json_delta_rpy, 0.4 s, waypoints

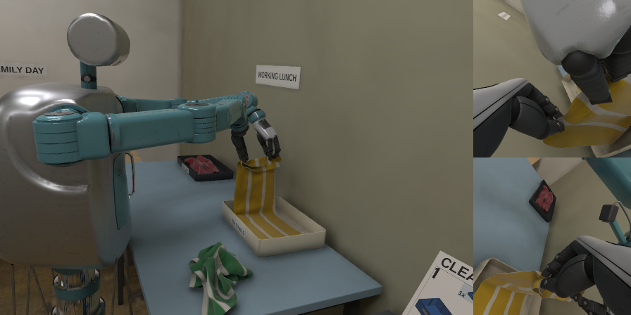R 509 243 237, 30 -3 -95, 11 99 0, 0, tips 15 37 124, 22 50 125, 4 51 125. L 616 269 239, 28 12 -95, -42 91 0, 0, tips 16 -36 125, 22 -50 125, 4 -50 125. Base. Camera 276 -994 551, 16 96 -24, 99 -15 5

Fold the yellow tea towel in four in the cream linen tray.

{"right": {"position": {"x": 9.4, "y": -32.6, "z": -18.3}, "rotation": {"roll": 0.1, "pitch": 1.5, "yaw": 1.9}, "thumb": {"thumb_x": 3.7, "thumb_y": 26.7, "thumb_z": -12.2}, "index": {"index_x": -2.6, "index_y": -16.7, "index_z": -8.2}, "middle": {"middle_x": 0.7, "middle_y": -8.5, "middle_z": -4.6}}, "left": {"position": {"x": 9.6, "y": -33.6, "z": -18.1}, "thumb": {"thumb_x": 2.8, "thumb_y": -29.2, "thumb_z": -12.8}, "index": {"index_x": -3.3, "index_y": 16.3, "index_z": -7.9}, "middle": {"middle_x": 0.5, "middle_y": 7.5, "middle_z": -3.8}}}
